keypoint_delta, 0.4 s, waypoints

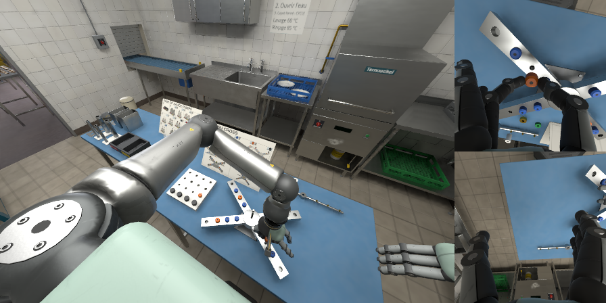R 450 451 50, 0 100 0, -86 0 50, 126, tips 0 -75 145, 23 74 147, 0 74 147, -23 74 147. L 159 658 198, 7 100 -4, -91 8 41, 16, tips 0 20 144, 23 -89 140, 0 -14 146, -23 -77 145. Base. Head 30 43. Camera 786, 0 69 73, 100 0 0

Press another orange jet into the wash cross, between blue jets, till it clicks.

R500500500500500499501500500t500500500i500500500m500500500r500500500 L501513500513500494487502505t500491497i500500500m500513495r500499500 B500500500
